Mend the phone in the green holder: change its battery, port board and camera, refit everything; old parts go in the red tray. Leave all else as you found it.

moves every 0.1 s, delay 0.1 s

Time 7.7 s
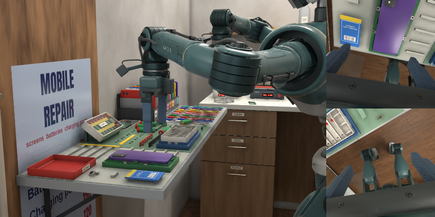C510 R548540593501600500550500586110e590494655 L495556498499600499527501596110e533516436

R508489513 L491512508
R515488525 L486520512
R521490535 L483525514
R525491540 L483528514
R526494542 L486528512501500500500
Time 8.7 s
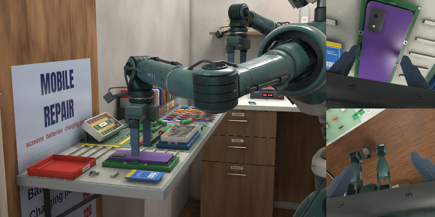C510 R569533628500600500550500586110e624498671 L486574506500600500527500596081e525525443

R526501542
R526502542
R526503542501500500500
R524505538
R521507534
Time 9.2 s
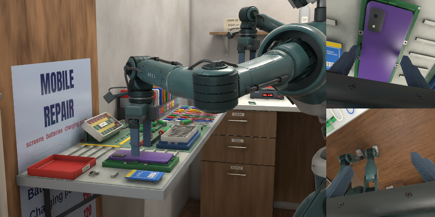C510 R583534650500600500550500587110e647506673 L486574506500600500527500596081e525525443

R515507525
R509507516
R504505507
hold
hold
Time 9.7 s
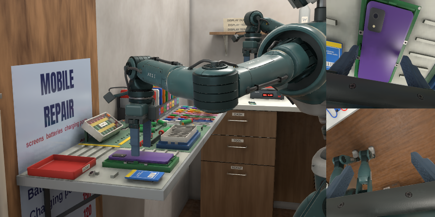C510 R589537660500600500550500587110e658509672 L486574506500600500527500596081e525525443

hold
hold
L500506500
L499511500
L499511500
L500507500499500500500
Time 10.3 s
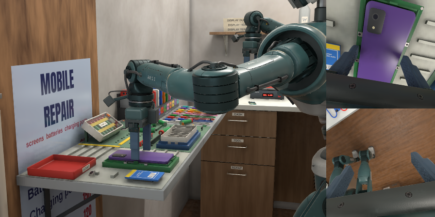C510 R589537660500600500550500587110e658509672 L485577506500600500527500596081e525525443

hold
hold
hold
L500501500501499500483
hold
hold
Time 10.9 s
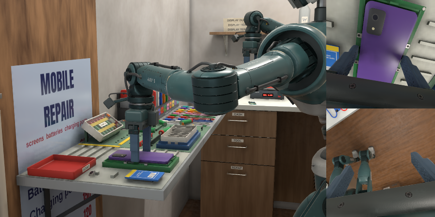C510 R589537660500600500550500587110e658509672 L485577506499600499527501596080e525526443

hold
L500499501
L500496501500500499500
L500491500
R500500500500500501500 L500487500
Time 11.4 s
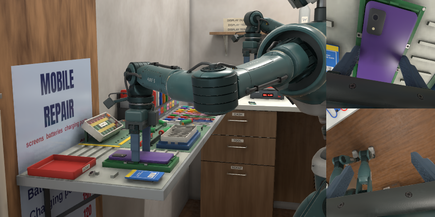C510 R589537660500600500550500587110e658509672 L485577506500600499526501596075e525526444

L500485500
hold
R500500500
L500501500
hold
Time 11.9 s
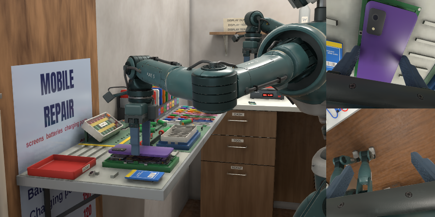C510 R589537660499600500550500587110e658509671 L485574506500600499526501596075e525525444

hold
L502495506
L504491514
L507491526
L510494536
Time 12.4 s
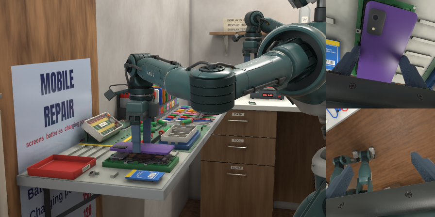C510 R589537660499600500550500587110e658509671 L486572509500600499526501596075e523526445

L512500541
L512507541
L510513532
L506517520
L503521509
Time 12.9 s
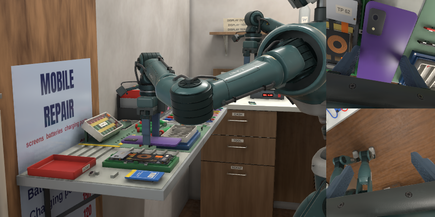C510 R589537660500600500550500587110e658509671 L491573528500600499526501596075e515534460

L501523503
L500517500
L500509500
L499503500
hold
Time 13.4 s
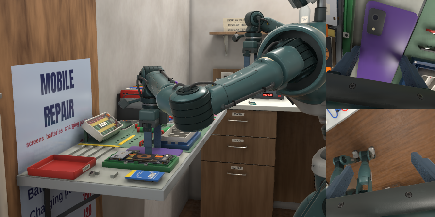C510 R589537660499600500550500587110e658509671 L492582531500600499526501596075e515538461

hold
L500500500
hold
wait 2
L499500500500500500510
L499500500500500500506
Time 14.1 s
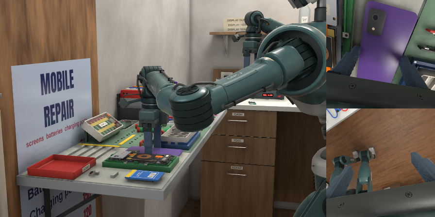C510 R589537660499600500550500587110e658509671 L492582531500600499526501596075e515538461

hold
L500500500
hold
L500491500
L500480499500500500491
L493475492
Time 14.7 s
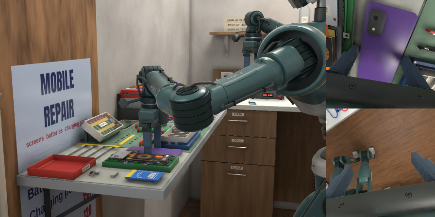C510 R589537660499600500550500587110e658509671 L492581531500600499526501596081e515538461

L484478484
L474485474
L468492467
L466499465
L469505469
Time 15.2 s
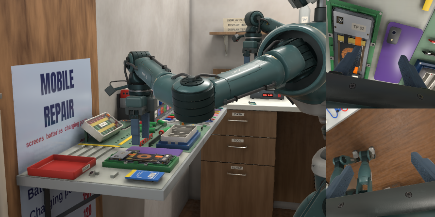C510 R589537660499600500550500587110e658509671 L482571520500600499526501596072e516532456

L477509477
L486511486
L494508494
L498503498
hold
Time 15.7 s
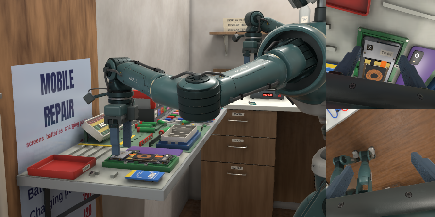C510 R589537660499600500550500587110e658509671 L472575510500600500526500596072e518531453

hold
L500504501
L500507501
L500507500
L500506500
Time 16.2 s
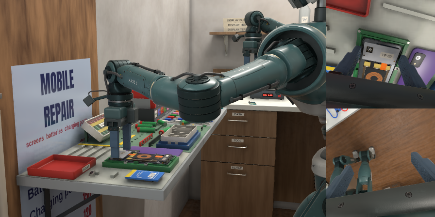C510 R589537660499600500550500587110e658509671 L472577510500600499526501596072e518532453

hold
hold
hold
L500500500500500500482
hold
hold
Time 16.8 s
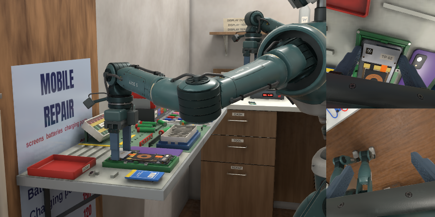C510 R589537660499600500550500587110e658509671 L472578510500600499526501596068e518532453

hold
L500498500
L500494500
L500490500
L500486500
L501487500
